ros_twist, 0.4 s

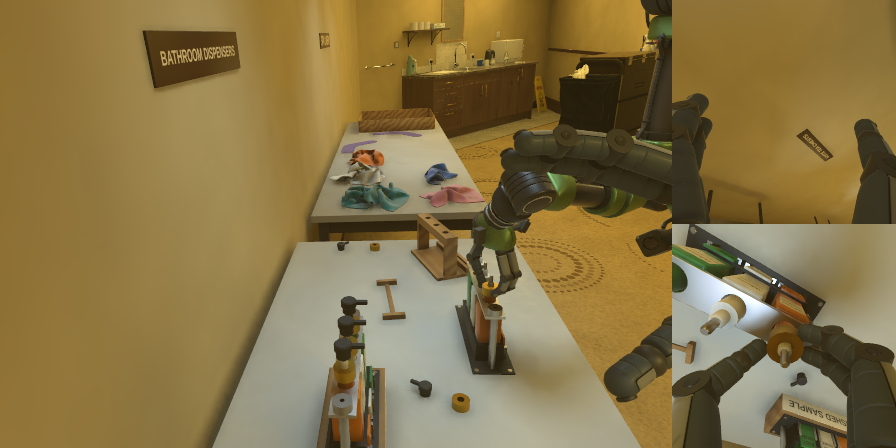R 424 -87 168, 0 0 -100, -56 83 1, 28, tips 0 -23 144, 12 21 146, -12 22 146. L 512 496 521, 96 28 -8, -25 64 -73, 126, tips 0 75 145, 12 -74 147, -12 -74 147. Base. Camera 626 767 653, 11 -92 -37, -99 -10 -7

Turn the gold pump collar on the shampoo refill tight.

right_twist: {linear: {x: 0.001, y: -0.001, z: 0.000}, angular: {x: 0.00, y: 0.02, z: 2.15}}
right_gripper: {position: 0.032}
right_thumb: {thumb_x: 0.000, thumb_y: -0.006, thumb_z: 0.003}
right_index: {index_x: 0.000, index_y: 0.004, index_z: 0.003}
right_middle: {middle_x: 0.000, middle_y: 0.002, middle_z: 0.003}
left_twist: {linear: {x: -0.001, y: -0.002, z: 0.001}, angular: {x: 0.00, y: 0.00, z: 0.00}}
left_gripper: {position: 0.126}
left_thumb: {thumb_x: 0.000, thumb_y: 0.000, thumb_z: 0.000}
left_index: {index_x: 0.000, index_y: 0.000, index_z: 0.000}
left_middle: {middle_x: 0.000, middle_y: 0.000, middle_z: 0.000}
cmd_vel: {linear: {x: 0.000, y: 0.000}, angular: {z: 0.000}}
